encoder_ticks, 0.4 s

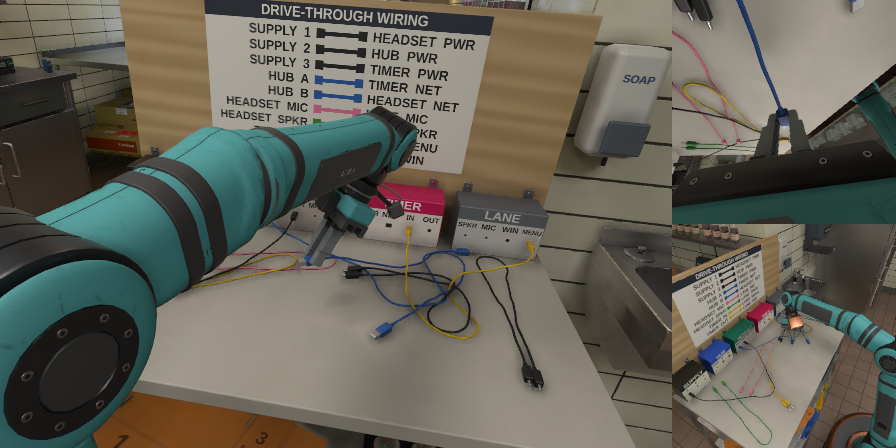R joints 35 9 87 18 107 -140, 594 -291 107, -15 47 -87, -96 -29 0, 15. Base. Camera -28 -227 490, 88 -14 -46, -12 -99 6
2446,2151,3042,2257,3265,452,15,0,0,2048

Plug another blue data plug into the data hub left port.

2438,2159,2979,2364,3176,791,0,0,0,2048
